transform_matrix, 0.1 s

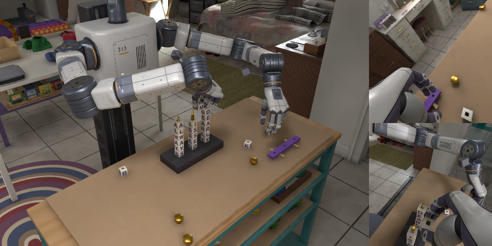R 510 -1 1037, -40 0 -91, 1 100 0, 19, tips 15 30 124, 24 64 125, 7 63 126, -10 42 56, -22 42 51. L 642 205 925, -12 -8 -99, -89 45 7, 36, tips 15 -21 124, 23 -72 126, 6 -72 125, -10 -40 66, -22 -39 59. Base. Camera 1189 -668 1564, -63 56 -53, 67 74 -1
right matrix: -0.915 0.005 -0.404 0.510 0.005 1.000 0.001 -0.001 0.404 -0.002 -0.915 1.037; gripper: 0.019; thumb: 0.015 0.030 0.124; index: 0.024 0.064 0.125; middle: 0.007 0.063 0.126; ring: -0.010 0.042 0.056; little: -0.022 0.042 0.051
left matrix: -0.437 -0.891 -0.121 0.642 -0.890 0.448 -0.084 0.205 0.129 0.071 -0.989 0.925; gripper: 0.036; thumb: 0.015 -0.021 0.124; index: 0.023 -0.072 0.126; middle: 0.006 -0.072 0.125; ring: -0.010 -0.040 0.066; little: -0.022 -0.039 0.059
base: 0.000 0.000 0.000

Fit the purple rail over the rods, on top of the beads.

right matrix: -0.915 0.007 -0.404 0.510 0.007 1.000 0.002 -0.002 0.404 -0.001 -0.915 1.036; gripper: 0.004; thumb: 0.017 0.051 0.117; index: 0.022 0.053 0.122; middle: 0.005 0.051 0.121; little: -0.021 0.041 0.051
left matrix: -0.296 -0.952 -0.074 0.659 -0.952 0.300 -0.061 0.227 0.080 0.053 -0.995 0.912; middle: 0.006 -0.073 0.125; little: -0.021 -0.040 0.059
